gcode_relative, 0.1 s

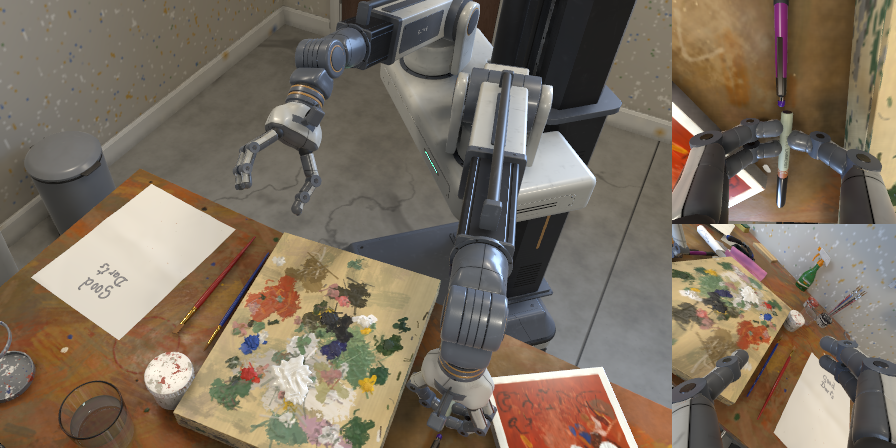R 516 336 160, 51 75 -43, 78 -18 60, 78, tips 0 -48 145, 12 47 147, -12 47 146. L 343 684 11, -1 0 -100, 69 -72 0, 4, tips 0 12 130, 12 -9 131, -12 -9 131. Camera 586 1023 836, -16 -65 -74, -97 25 -1

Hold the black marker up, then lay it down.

T1 G91 G1 X10.6 Y-8.3 Z-8.4 A-1.9 B5.3 C-5.5 S78.3
T2 G91 G1 X0.1 Y0.2 Z-2.9 A0.0 B0.0 C0.0 S0.0
